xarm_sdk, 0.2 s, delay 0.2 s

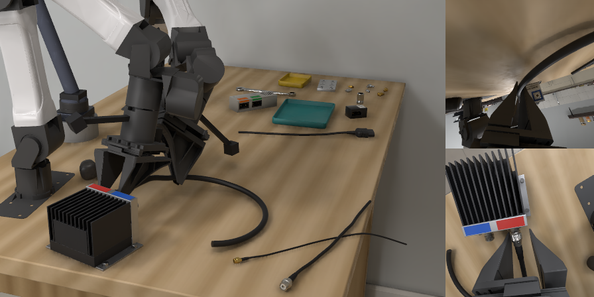R 241 -378 54, -11 -26 -96, -94 34 2, 36. L 315 -234 31, -20 -70 -69, 72 -58 38, 9. Camera 636 -1279 510, -21 91 -36, 97 23 1
right.set_servo_cartesian([241.1, -377.7, 54.2, 179.0, -16.4, -109.6])
right.set_gripper_position(408)
left.set_servo_cartesian([314.8, -234.2, 30.7, 150.8, 38.2, 31.8])
left.set_gripper_position(101)

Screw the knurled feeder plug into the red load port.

right.set_servo_cartesian([247.6, -379.5, 53.6, 165.8, -15.9, -105.6])
right.set_gripper_position(102)
left.set_servo_cartesian([314.9, -234.2, 30.8, 150.9, 38.2, 32.0])
left.set_gripper_position(59)
